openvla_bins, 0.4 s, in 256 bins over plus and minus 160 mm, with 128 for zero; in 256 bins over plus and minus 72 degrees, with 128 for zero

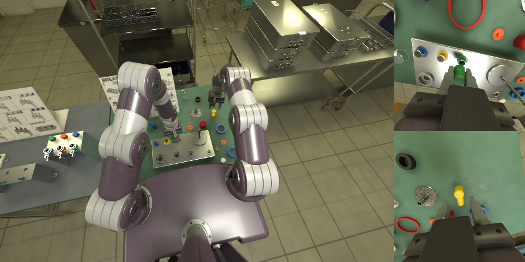R 117 -158 979, 0 46 89, 99 13 -7, 49. L -126 31 851, -1 47 88, 97 -21 12, 28. Base. Camera 889, 0 -47 -88

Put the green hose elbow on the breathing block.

128 128 128 128 128 128 133 134 125 131 128 124 120 48 128 128 128
